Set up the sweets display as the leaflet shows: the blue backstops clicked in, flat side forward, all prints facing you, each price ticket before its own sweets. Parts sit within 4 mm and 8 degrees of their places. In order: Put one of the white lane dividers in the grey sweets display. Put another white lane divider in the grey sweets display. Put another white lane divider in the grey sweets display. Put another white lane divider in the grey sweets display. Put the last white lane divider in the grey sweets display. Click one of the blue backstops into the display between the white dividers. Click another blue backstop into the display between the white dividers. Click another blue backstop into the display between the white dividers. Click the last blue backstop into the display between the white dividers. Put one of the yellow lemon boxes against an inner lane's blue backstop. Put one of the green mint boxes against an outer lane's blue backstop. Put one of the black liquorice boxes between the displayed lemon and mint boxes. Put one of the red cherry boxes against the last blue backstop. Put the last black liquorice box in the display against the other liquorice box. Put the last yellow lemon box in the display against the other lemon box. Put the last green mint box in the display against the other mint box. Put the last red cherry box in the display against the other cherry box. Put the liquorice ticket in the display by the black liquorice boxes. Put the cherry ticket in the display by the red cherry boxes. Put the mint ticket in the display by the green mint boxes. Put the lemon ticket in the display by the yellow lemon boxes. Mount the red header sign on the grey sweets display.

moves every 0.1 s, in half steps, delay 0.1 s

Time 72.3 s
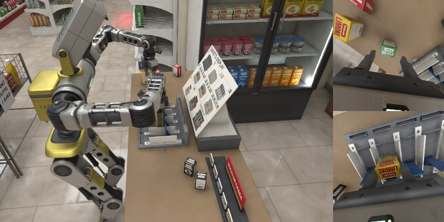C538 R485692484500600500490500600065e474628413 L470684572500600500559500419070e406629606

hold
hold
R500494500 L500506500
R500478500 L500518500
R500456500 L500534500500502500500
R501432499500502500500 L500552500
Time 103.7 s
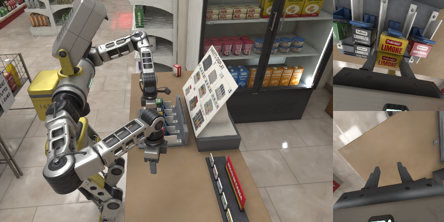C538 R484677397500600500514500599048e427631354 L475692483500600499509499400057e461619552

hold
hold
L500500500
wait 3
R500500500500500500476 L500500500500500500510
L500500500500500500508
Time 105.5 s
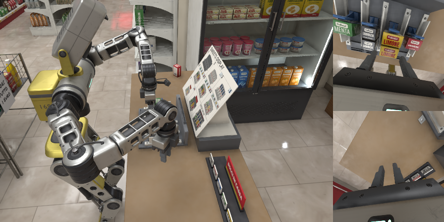C538 R498672407500600500561500579024e445626364 L475676486500600499509499400065e457611558

R583470562500588500500e571464573 L482480605
R576474555501578499500 L480496618
R563478546500564497500 L480504621
R545484532499548499500 L478508622
R529488520499530499500 L477510621e415524588
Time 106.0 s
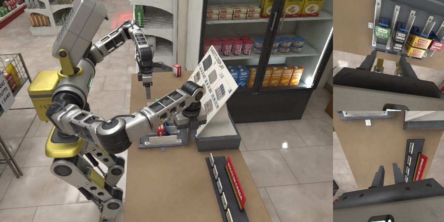C538 R518665422500600500598500519024e460619382 L470673516500600499509499400065e439614586

R515494508501516499500 L478510619e408526577
R506498500501506499500 L480510621
L478510622
L480510621
R500500500 L482510608
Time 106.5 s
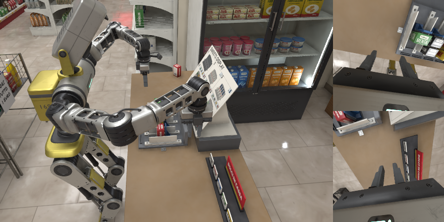C538 R521664424500600500600500508024e462619384 L464676550500600499509499400065e412625605

L484508593
L489506569
R500500500 L494504544503500500500
L497502524
hold
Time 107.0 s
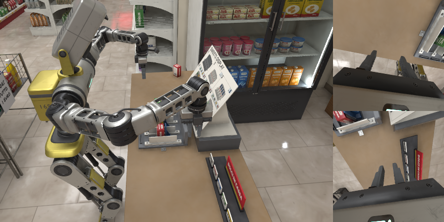C538 R521664424500600500600500508024e462619384 L460677570500600500509500400065e400631608

hold
hold
hold
B502500500
B511500500
B526500500
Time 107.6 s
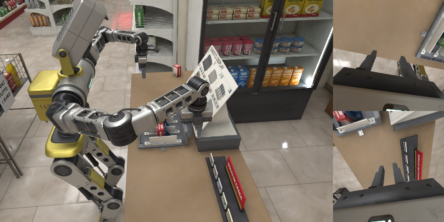C538 R522663424500600500600500508024e463619384 L462677570500600500509500400065e402631608

B540500501
B545500501
B540500500
L497498500 B526500500
hold
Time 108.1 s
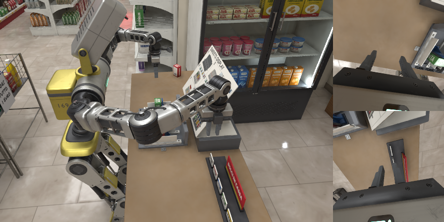C538 R543664426500600500600500509024e484619386 L482678572500600500509500400065e422631610

hold
R494512500 L511500503500500500505 B500500500
R500536500 L535504509500500500500
R504570499 L567510518
R497590500 L588512523
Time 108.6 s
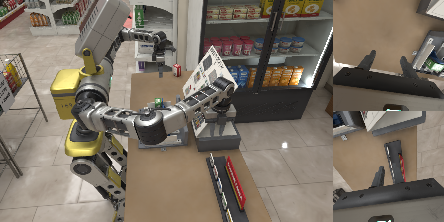C538 R544669426500600500600500509024e484622385 L488678573500600500509500400070e428629609

R494590500 L604512522501502499500
R497580500 L615514523
R497556500 L618514520e590484459
R497534500 L620512516e593486448
L618510509500502497500
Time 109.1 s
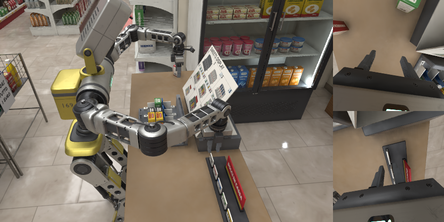C538 R543690426500600500600500509024e485630383 L518682579499600500508500400070e452625599

R500504500 L615510502
L601508495
L581506489
R500500500 L556504490
L533502492
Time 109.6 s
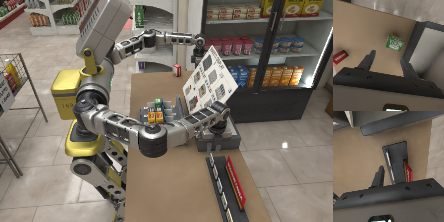C538 R543691426500600500600500509024e485630383 L545684578500600499507500400070e474628579

L516500497
hold
hold
hold
L500510494500512500500
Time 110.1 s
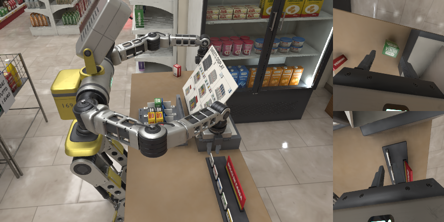C538 R543691426500600500600500509024e485630383 L548684578500600500507500400070e475629577

L502524490501522501500
L500546492501518501500
L500562497500510500500
L500552500
L500532500
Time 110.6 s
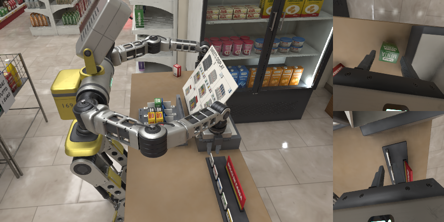C538 R543691426500600500600500509024e485630383 L548696576500600500494500400070e476634576

L500514497
L501506499500500500473
hold
hold
hold
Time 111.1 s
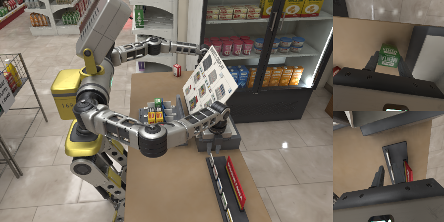C538 R543691426500600500600500509024e485630383 L548698576500600500494500400049e476635576

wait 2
L499498501
L499484501
L495468507
L479454524
L458450540500502500500
L432456538500506500500
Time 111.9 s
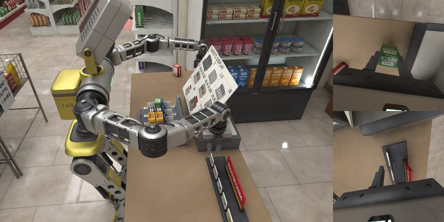C538 R543691426500600500600500509024e485630383 L543689581500600500494501400049e471630583

L407468519499512501500
L391474499499516501500e401480578
L383478481499520501500e403488566
L383480466499532501500e410496552
L389480455500546503500
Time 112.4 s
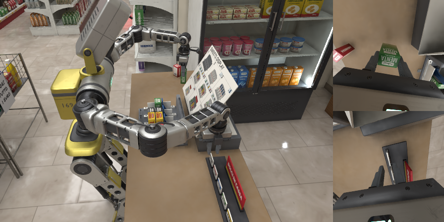C538 R543691426500600500600500509024e485630383 L514681580501600500475501403049e445626603

L400476440500566503500
L410476427500584503500
L426476424500596503500
L440478422500600503500
L453480421499600501500e515486492
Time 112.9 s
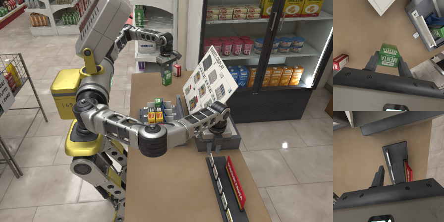C538 R543691426500600500600500509024e485630383 L491675561501600501414501449049e436627606

L462482422499602501500e525482489
L466482423499602501500e532480485
L467482425499600501500e538478479
L467480425499598501500
L467482425500598503500
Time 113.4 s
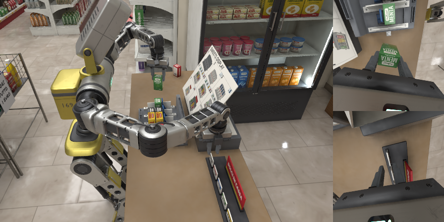C538 R543691426500600500600500509024e485630383 L481670540500600500409500542049e444621602

L467484425501600501500
L467488428500598500500e550478463
L468498432499592501500e549482461
L473512441499582501500e549494461
L482540457499558501500e540512472
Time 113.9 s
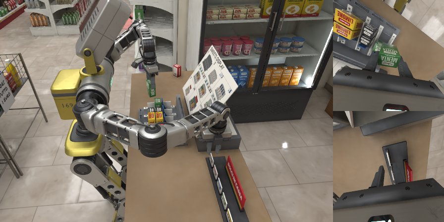C538 R543691426500600500600500509024e485630383 L472670520500600501481499598049e459616591

L489566475499532501500e529530484
L493578490500514500500e522538494
L497576497e514536501
L500556500e507526502
L500532500
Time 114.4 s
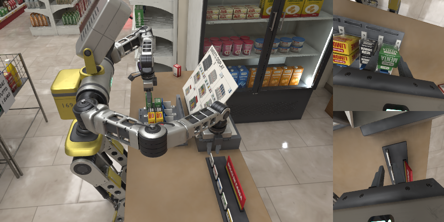C538 R543691426500600500600500509024e485630383 L471687518500600500491500600049e465625589

L500514500
hold
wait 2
L506500500
L510502502
L511502503
